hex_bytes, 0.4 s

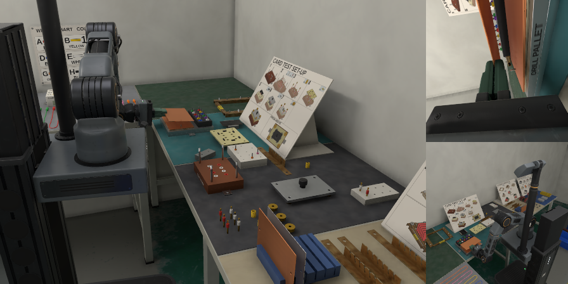R -206 495 1442, 95 9 31, -9 100 -2, 0. Base. Camera 557, 0 40 92, 100 1 0

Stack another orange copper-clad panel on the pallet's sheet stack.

7FA87B80D800800800FFF800800800
